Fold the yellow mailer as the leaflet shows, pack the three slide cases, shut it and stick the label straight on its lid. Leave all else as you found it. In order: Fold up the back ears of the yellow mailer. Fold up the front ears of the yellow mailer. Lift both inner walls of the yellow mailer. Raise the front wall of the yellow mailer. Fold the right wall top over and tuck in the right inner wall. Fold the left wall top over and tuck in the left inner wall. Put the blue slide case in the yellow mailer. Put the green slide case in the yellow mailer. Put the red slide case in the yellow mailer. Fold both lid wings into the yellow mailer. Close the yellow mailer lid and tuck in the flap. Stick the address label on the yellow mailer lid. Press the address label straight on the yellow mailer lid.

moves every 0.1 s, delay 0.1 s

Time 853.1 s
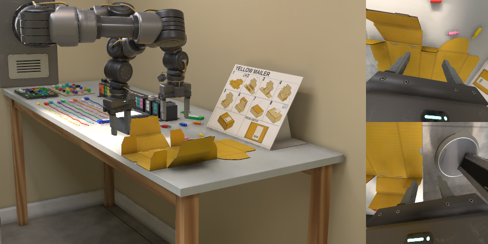C513 R444628731502599511424509436050e489535691 L496627774499600500585501552082e444535796

R471532521502516501500 L506548502501488499500
R486531517 L502543500
R495521510 L500528499
hold
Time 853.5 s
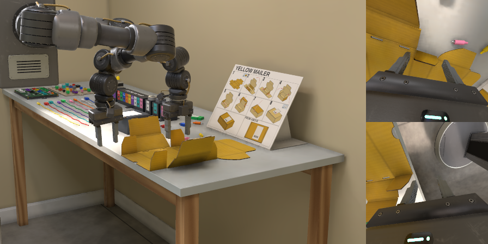C513 R436640738502599513416509447050e483547701 L497643774500600500579500561082e444548789

R500500500 L500500500
hold
hold
hold
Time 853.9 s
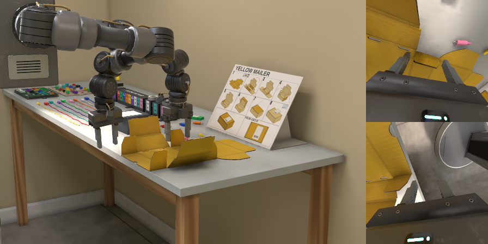C513 R436640738503599513416509447050e483548701 L497643774500600500579500561082e444548790

R506504501500501500500 L500510497
R510508502 L500519495
R511507503 L498521494
R510502505 L498514496
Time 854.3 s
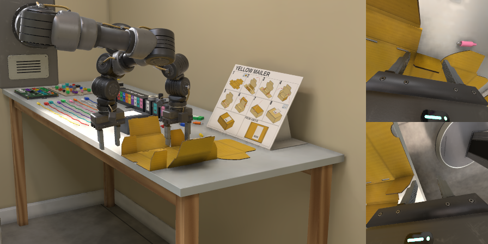C513 R439642739503599513415509448050e483549699 L497649773500600500579500561082e444552786

R511494507 L498507499
R514487510
R521483513
R527484516
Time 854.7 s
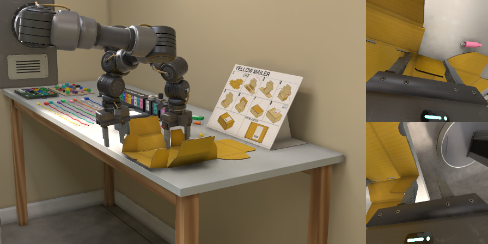C513 R444637742502599513415509447049e485545697 L497650772500600500579500561082e443553785

R531488519e506483494
R531492519e504486496
R521487510
R511481497
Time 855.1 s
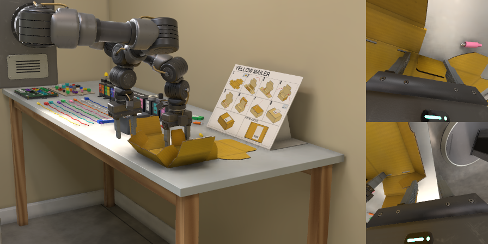C513 R454632748502599513415509448050e487538696 L497650773500600500579500561082e443553785

R507492480
R508514467499500499500
R508535468497501499500
R507543478496501498500
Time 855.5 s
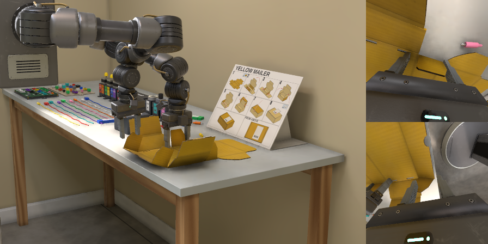C513 R457636737504599511415509448050e490541688 L497650773500600500579500561082e443553785

R506539491e496526499
R505528500
R507511505504499502500
R508497507508499505500
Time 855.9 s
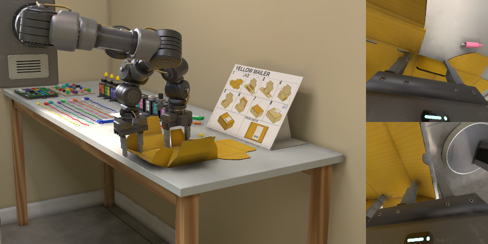C513 R459647736504599510415509448050e489549686 L497650773500600500579500561082e443553785

R512486508511499508500
R513480510511499510500
R517480512511499510500
R519484514511499511460
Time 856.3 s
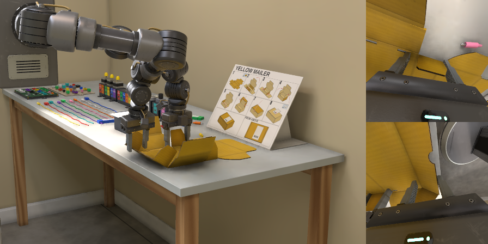C513 R463641739491597525415505447050e493547672 L497650773500600500579500561082e443553785

R515492512509500510460
R508499509507500509460
R502503506504500505468
R501504504
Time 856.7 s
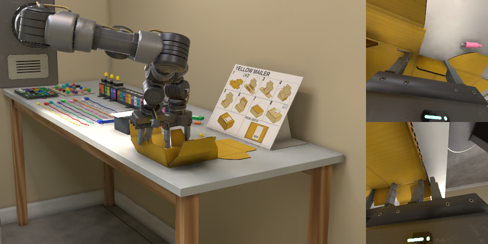C513 R467639743479592534415500447004e493549664 L497650773500600500579500561082e443553785

hold
R498504502500500501500
hold
hold
L499496504498506504500
